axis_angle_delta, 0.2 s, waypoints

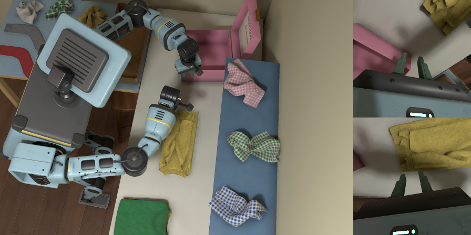R 486 150 878, -1 14 -99, 7 -99 -14, 34. L 538 328 922, 2 0 -100, -87 -49 -2, 30. Base. Camera 623 -611 2399, -7 43 -90, 99 13 -1

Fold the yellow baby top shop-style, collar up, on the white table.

right position: -0.6 -2.5 1.1; rotation: -0.83 0.02 0.55 1.8
left position: 0.0 0.0 0.0
base: 0.0 0.0 0.0
